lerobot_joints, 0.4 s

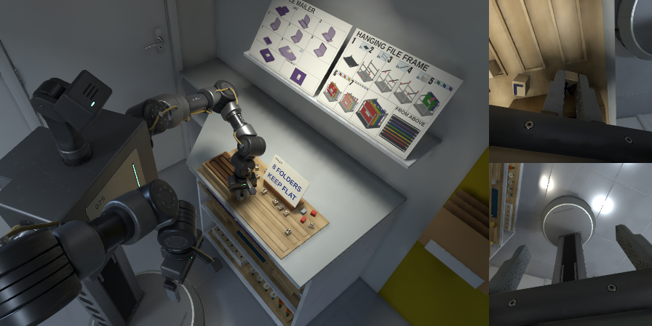R joints 143 16 -115 129 -50 35 -156, 371 -110 434, 0 0 -100, 0 -100 0, 110. L joints 35 69 -64 115 -72 -27 71, 323 438 38, 0 0 -100, -84 -55 0, 15. Torso joints 815. Camera 597 -426 1223, -20 65 -73, 94 33 3
{"right_j1.pos": 143.4, "right_j2.pos": 15.7, "right_j3.pos": -115.2, "right_j4.pos": 128.7, "right_j5.pos": -50.1, "right_j6.pos": 34.6, "right_j7.pos": -156.1, "right_grip.pos": 100, "left_j1.pos": 34.7, "left_j2.pos": 68.9, "left_j3.pos": -64.4, "left_j4.pos": 115.2, "left_j5.pos": -72.1, "left_j6.pos": -27.3, "left_j7.pos": 70.7, "left_grip.pos": 14, "t1.pos": 814.8}

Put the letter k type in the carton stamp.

{"right_j1.pos": 143.5, "right_j2.pos": 15.6, "right_j3.pos": -115.1, "right_j4.pos": 128.7, "right_j5.pos": -50.0, "right_j6.pos": 34.7, "right_j7.pos": -156.0, "right_grip.pos": 100, "left_j1.pos": 37.1, "left_j2.pos": 79.3, "left_j3.pos": -60.7, "left_j4.pos": 124.6, "left_j5.pos": -72.0, "left_j6.pos": -16.7, "left_j7.pos": 47.9, "left_grip.pos": 9, "t1.pos": 814.7}
